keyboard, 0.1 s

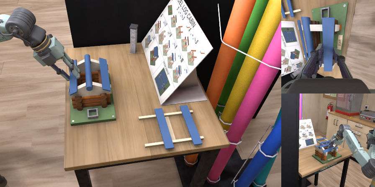R -233 651 705, 45 89 8, -88 45 -16, 29. Base. Camera 773, 2 73 69, 100 -3 0

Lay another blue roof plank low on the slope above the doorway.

> z10
